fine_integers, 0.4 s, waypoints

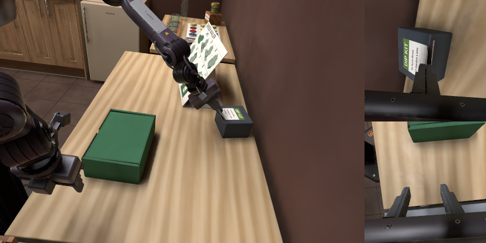R 412 -256 137, -1 34 -94, 100 3 0, 51. L 768 209 97, 68 19 -70, -68 -19 -71, 0. Base. Camera 664 -585 608, -3 80 -60, 99 12 11
41229,-25597,13654,-19995,-20614,-3532,5132,76794,20937,9715,-19460,14769,-6155,0,0,0,0

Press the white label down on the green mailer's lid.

41202,-25590,13675,-19997,-20617,-3536,5132,76335,20765,18389,-19482,14803,-6104,48,-7,-3,-3
